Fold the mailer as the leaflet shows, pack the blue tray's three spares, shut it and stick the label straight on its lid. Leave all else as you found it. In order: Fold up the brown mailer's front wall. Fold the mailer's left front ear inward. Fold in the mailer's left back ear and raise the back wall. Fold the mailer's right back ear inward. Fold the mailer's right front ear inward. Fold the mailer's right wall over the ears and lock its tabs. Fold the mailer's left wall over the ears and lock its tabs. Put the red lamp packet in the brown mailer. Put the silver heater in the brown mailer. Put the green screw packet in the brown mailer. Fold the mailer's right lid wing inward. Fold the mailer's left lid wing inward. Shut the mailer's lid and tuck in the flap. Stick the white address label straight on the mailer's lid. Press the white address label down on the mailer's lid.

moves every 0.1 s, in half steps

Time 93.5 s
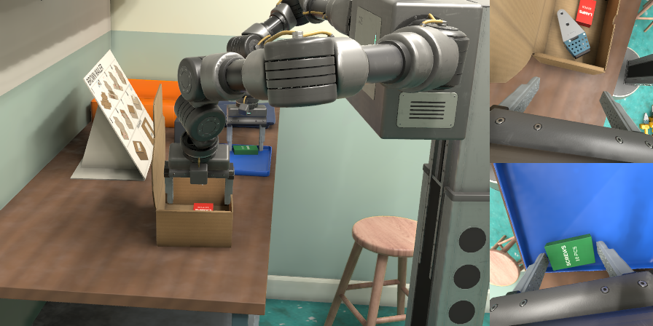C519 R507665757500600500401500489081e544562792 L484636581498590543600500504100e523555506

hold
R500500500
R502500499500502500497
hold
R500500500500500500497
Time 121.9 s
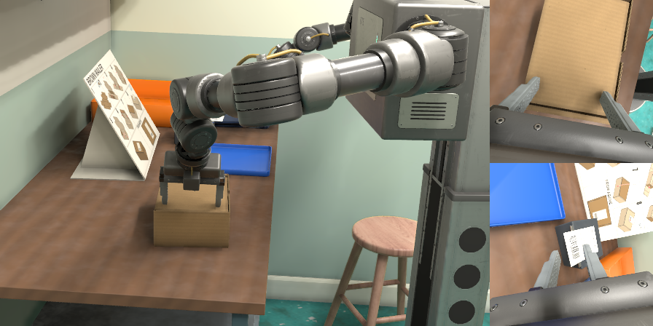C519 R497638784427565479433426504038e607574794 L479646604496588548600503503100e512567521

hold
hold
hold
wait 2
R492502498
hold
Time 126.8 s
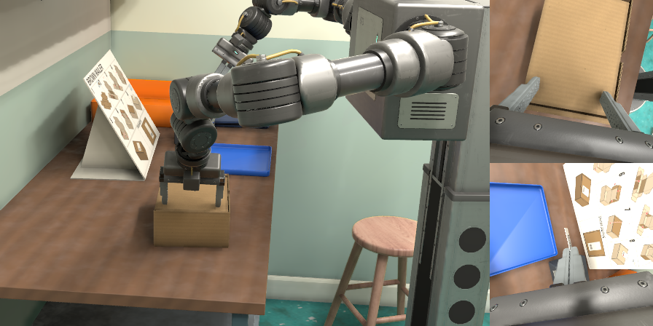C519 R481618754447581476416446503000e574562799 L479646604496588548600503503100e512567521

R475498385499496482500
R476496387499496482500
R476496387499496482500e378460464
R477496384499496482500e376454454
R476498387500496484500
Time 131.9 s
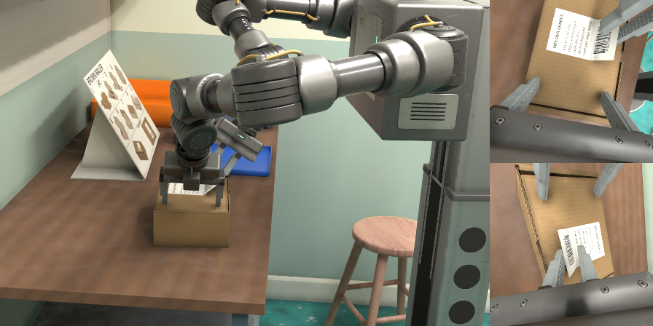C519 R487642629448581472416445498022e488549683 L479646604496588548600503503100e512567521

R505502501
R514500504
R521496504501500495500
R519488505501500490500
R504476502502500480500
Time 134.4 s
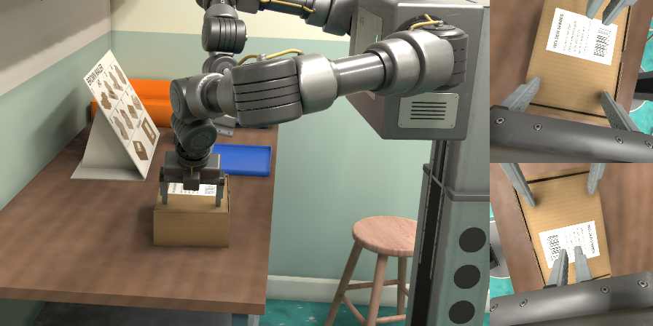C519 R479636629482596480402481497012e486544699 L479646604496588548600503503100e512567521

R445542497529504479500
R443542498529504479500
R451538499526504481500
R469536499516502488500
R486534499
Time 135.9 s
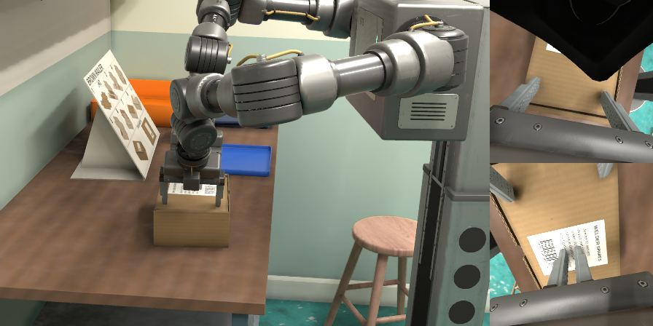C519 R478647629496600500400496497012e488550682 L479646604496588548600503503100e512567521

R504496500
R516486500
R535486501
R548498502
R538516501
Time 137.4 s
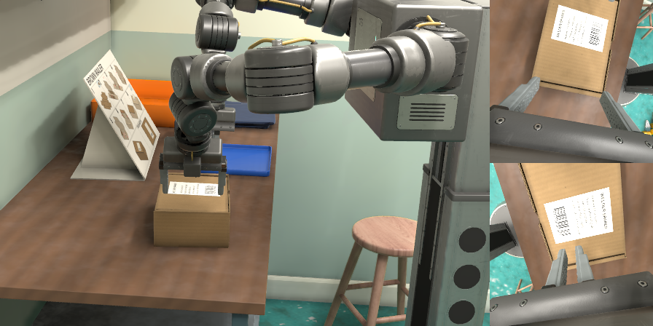C519 R485636642498599487400497497022e486543703 L480634593498589546600500503100e516559514

R480460602469498495540 L511446415495500499500
R477462601469498495540 L509450416495500499500
R480462597470498496540e551506669 L509462435
R482462593473500497540e560506652 L507474457497500499500
R486470573477500497531e553506608 L503488482
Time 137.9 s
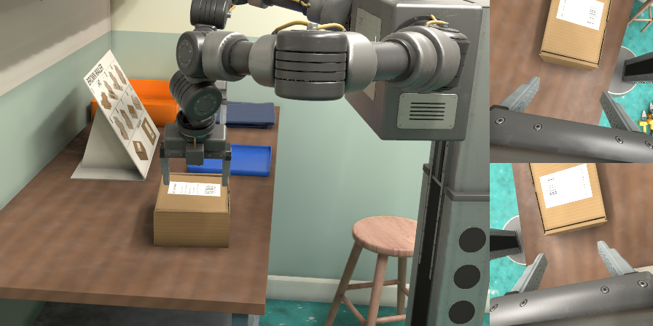C519 R480626667501593462400499497091e496544747 L482624576499590543600500503100e527552504

R490482550485500497500 L500496493
R492494523
R497498506
hold
hold
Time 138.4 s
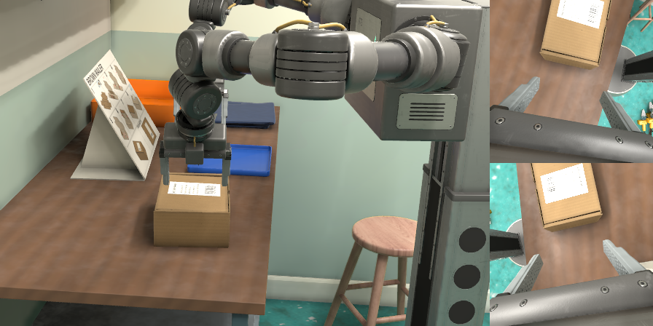C519 R479624671502591458400500496100e501545756 L482624576499590543600500503100e527551504

hold
L499500503
hold
R502500499
L501500502
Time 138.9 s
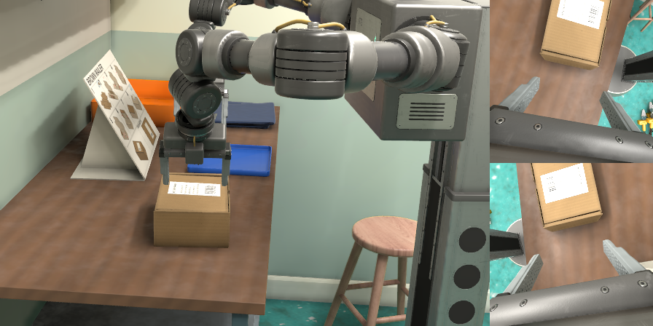C519 R479624671502591458400500496100e501545756 L482624576499590543600500503100e527551504

hold
hold
hold
hold
hold
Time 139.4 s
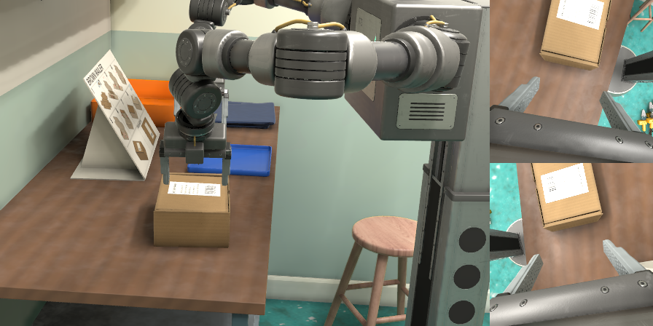C519 R479624671502591458400500497100e501545756 L482624576499590543600500503100e527551504

hold
L500500500
hold
hold
hold
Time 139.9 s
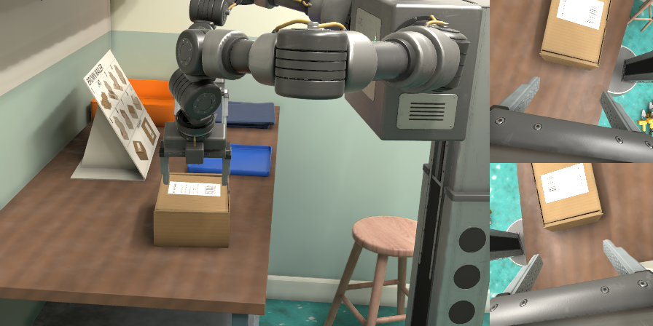C519 R479624671502591458400500497100e501545756 L482624576499590543600500503100e527551504

done
